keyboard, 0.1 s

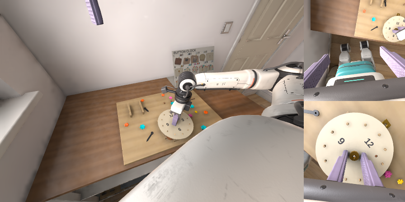R 134 475 329, 0 100 0, 52 0 86, 33. L -138 12 152, 0 100 0, 80 0 60, 128. Base. Camera 542, 0 70 72, 100 0 0

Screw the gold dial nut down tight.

R> q12
